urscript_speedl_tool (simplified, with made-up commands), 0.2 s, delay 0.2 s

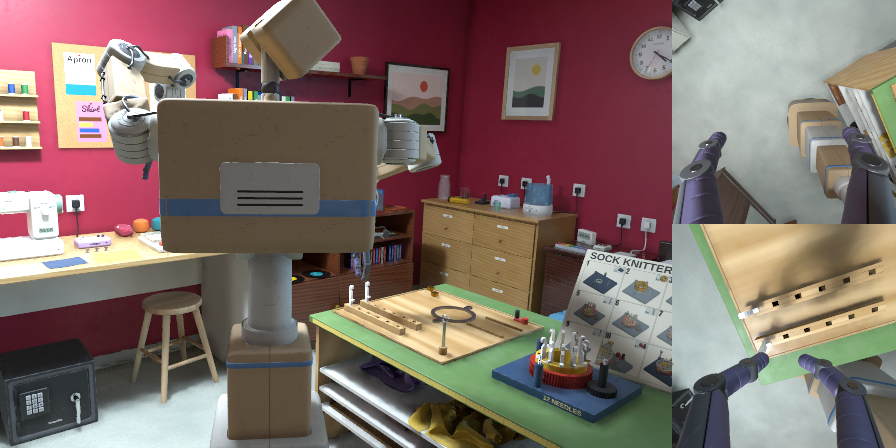R 89 466 1627, 0 100 -1, 30 -1 -96, 32, tips 0 -25 146, 0 24 147. L -470 174 1598, 0 100 0, 99 0 12, 126, tips 0 75 146, 0 -74 147. Base. Camera 1380, 0 19 98, 100 -2 0

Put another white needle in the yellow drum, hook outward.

right: speedl(in_tool([-0.006, -0.029, 0.051, -0.01, -0.02, -0.27]), a=5)
right: rq_move(189)
right: set_thumb([0.000, 0.000, 0.000])
right: set_index([0.000, 0.000, 0.000])
left: speedl(in_tool([-0.001, -0.002, 0.000, 0.00, 0.00, 0.00]), a=5)
left: rq_move(0)
left: set_thumb([0.000, 0.000, 0.000])
left: set_index([0.000, 0.000, 0.000])
set_base([0.000, 0.000, 0.00])
